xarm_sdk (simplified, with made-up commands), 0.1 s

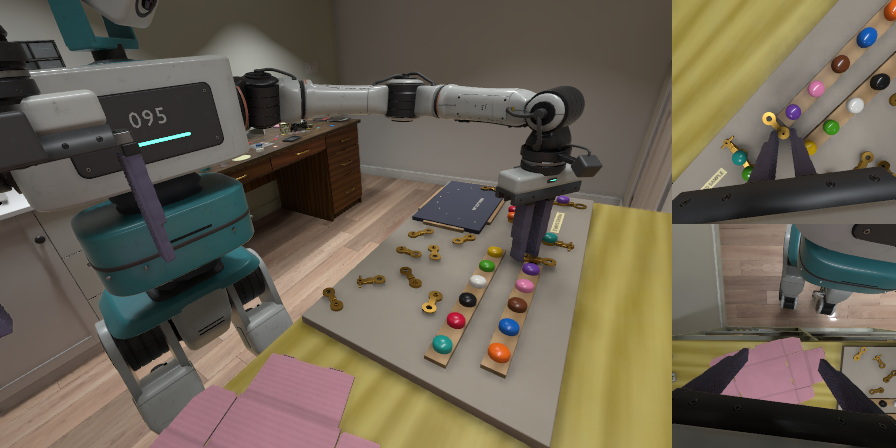R 305 -139 1053, 0 0 -100, 0 100 0, 128. L 526 461 857, 0 0 -100, -49 -87 0, 21. Base. Camera 666 -126 1221, -67 58 -47, 69 71 -10
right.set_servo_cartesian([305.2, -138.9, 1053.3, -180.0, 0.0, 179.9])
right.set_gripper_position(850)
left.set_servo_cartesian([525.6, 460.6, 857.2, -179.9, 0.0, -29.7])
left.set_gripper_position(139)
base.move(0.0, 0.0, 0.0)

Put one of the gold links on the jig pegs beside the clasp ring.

right.set_servo_cartesian([305.1, -139.0, 1053.3, -180.0, 0.0, 179.9])
left.set_servo_cartesian([524.2, 461.8, 877.4, -179.8, -0.1, -29.7])
left.set_gripper_position(2)
